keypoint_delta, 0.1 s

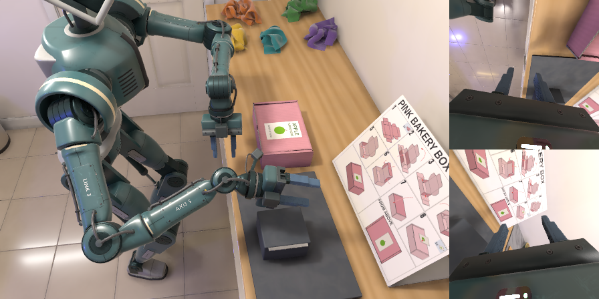R 184 715 496, 98 18 -6, 18 -98 0, 70. L -22 791 697, 4 96 -26, 100 -5 -3, 43. Base. Camera 917, -2 74 67, 100 3 0

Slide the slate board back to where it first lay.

R500500500500500500500500500 L494460523529501513474503511 B500500500
